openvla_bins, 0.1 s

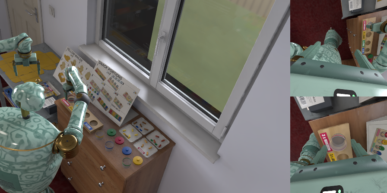R -519 -3 2006, -16 74 65, 72 -36 59, 76. L -678 -138 1639, -16 74 65, 94 -10 34, 110. Base. Camera 2404, 16 -74 -65

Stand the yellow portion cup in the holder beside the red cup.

139 133 116 128 128 128 177 128 128 128 128 128 128 255 128 128 128
